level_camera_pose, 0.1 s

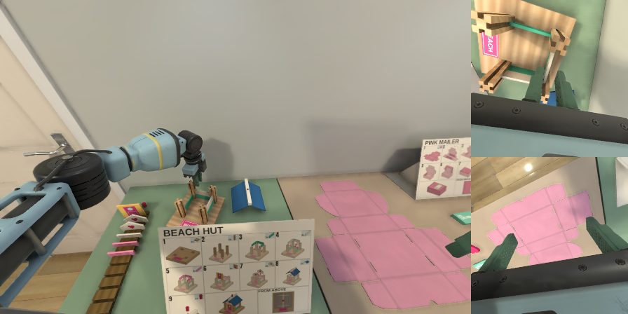R 489 329 124, 1 100 1, -100 1 10, 110. L -165 513 482, 0 100 0, 24 0 97, 20. Base. Head 5 38. Camera 661, 0 62 79, 100 0 0
R622582281501600501400501510110 L459628370500600500524500597020 B500500500 E500500

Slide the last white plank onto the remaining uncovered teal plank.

L451623366500600500519500598020
